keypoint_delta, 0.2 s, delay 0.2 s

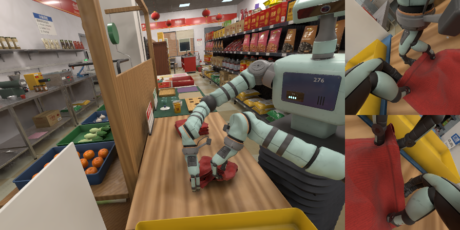R 45 498 500, 6 99 9, -12 10 -99, 46, tips 13 9 105, 17 68 105, 4 69 105. L 131 438 475, 7 99 9, 88 -10 46, 1, tips 11 -34 102, 14 -48 105, 3 -47 104. Base. Camera 1333, -4 37 93, 99 10 0

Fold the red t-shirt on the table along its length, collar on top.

R498504501504497494508498522t500506500i500491500m500493501 L500500500496500497504500501t505480491i502517493m501505498 B500500500
